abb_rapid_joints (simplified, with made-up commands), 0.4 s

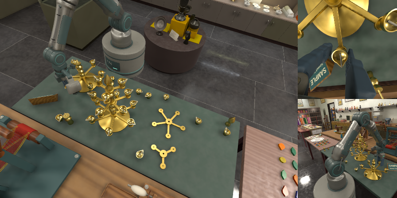R joints -2 35 106 3 38 13, 566 26 75, 1 3 -100, 22 97 3, 43. Torso joints 158. Base. Camera 874 710 878, -53 -26 -81, -54 84 9
MoveAbsJ [-2.0,35.3,106.1,2.6,38.0,12.9], v10, fine, tool0;
g_MoveTo 42.6;
Set_torso [158.4];
Set_base [0.0,0.0,0.0];

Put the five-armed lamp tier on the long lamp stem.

MoveAbsJ [-2.2,35.3,106.0,2.7,38.0,13.0], v10, fine, tool0;
g_MoveTo 44.1;
